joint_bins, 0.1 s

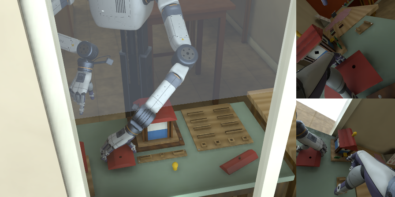R joints 78 16 -97 97 39 -78 90, 558 25 200, 0 0 -100, 100 0 0, 66, tips 15 -9 124, 15 100 125, 6 43 74, -10 40 66, -21 39 59. L joints 48 29 -63 54 96 -45 -62, 629 174 25, 3 -6 -100, -46 88 -7, 96, tips 16 24 117, 23 -99 124, 3 -99 123, -15 -98 122, -28 -111 97. Torso joints 830. Base. Camera 1617 663 1066, -77 -27 -57, -30 95 -4

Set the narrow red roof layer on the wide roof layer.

128 128 128 128 128 128 128 174 128 128 128 128 128 128 128 128 128 128 128 128 128 128 128 129 129 128 130 127 127 130 247 128 128 128 128 128 128 128 128 128 128 128 128 128 128 128 128 128 128 128
